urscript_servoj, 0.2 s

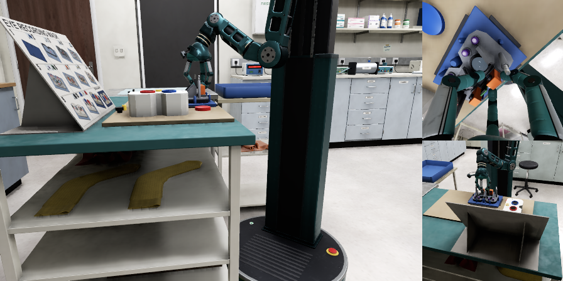R joints 86 1 124 30 -97 141, 158 -315 941, 1 1 -100, -82 58 0, 34, tips 0 -26 153, 22 13 152, -22 13 152. Torso joints 755. Base. Camera 1046 402 1014, -77 -58 -26, -60 80 -1
servoj([1.5001, 0.0233, 2.1654, 0.5292, -1.6875, 2.4618])
rq_move(196)
set_thumb([0.000, -0.026, 0.153])
set_index([0.022, 0.013, 0.152])
set_middle([-0.022, 0.013, 0.152])
set_torso([0.755])
set_base([0.000, 0.000, 0.0000])

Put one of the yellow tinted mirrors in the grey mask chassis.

servoj([1.4987, 0.0623, 2.2182, 0.5358, -1.7657, 2.5100])
rq_move(204)
set_thumb([0.000, -0.021, 0.153])
set_index([0.018, 0.011, 0.152])
set_middle([-0.019, 0.011, 0.152])
set_base([0.000, 0.000, -0.0001])
